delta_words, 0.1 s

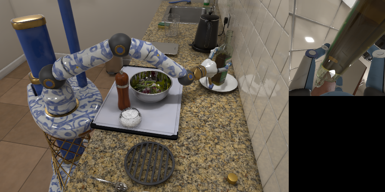R 392 531 948, 84 0 55, -54 -3 84, 92, tips 0 -27 153, 51 43 146, -53 43 145. Camera 665, -1 62 79, 100 1 0

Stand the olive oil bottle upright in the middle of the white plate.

R down 2 near 1 tipaway 0 close 15t500535485i492479502m509478502
